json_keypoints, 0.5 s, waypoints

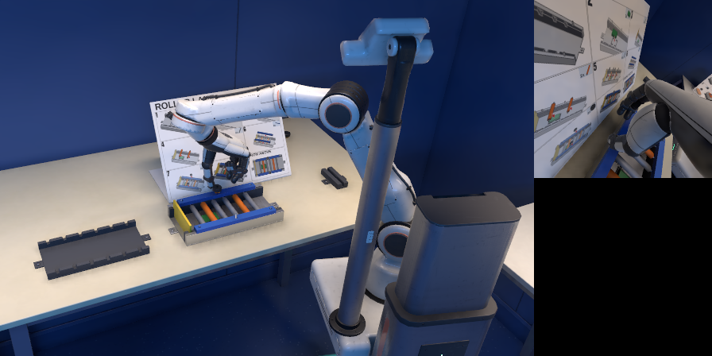R 454 401 73, 0 1 -100, 50 -87 -1, 50, tips 26 28 177, 33 100 178, 9 99 177, -14 57 94, -31 55 85. Base. Camera -1006 612 1054, 81 -19 -55, -18 -98 7
{"arm": {"points": [453.9, 400.0, 193.2, 436.6, 431.2, 73.4, 471.6, 370.5, 73.0], "thumb": [26.4, 27.9, 177.0], "index": [33.3, 99.5, 178.0], "middle": [9.3, 99.0, 177.5], "ring": [-14.3, 57.2, 93.9], "little": [-30.7, 55.1, 85.0]}, "base": [0.0, 0.0, 0.000]}

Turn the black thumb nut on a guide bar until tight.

{"arm": {"points": [413.3, 402.8, 193.1, 398.0, 430.8, 73.2, 429.8, 375.9, 73.1], "thumb": [21.4, 34.9, 176.6], "ring": [-14.3, 57.3, 93.3], "little": [-30.1, 55.6, 84.5]}, "base": [0.0, -0.2, 0.000]}
